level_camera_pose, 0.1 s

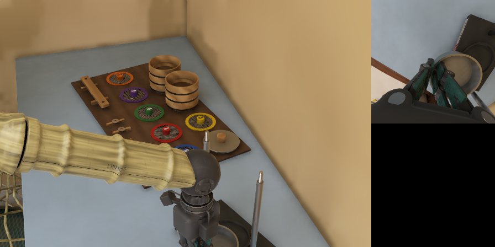R 20 846 705, 0 100 1, 79 0 61, 10. Base. Camera 942, 0 58 81, 100 0 0
R505712426500600501579500561010 B500500500

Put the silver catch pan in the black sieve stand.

R507712435500600501580500561000
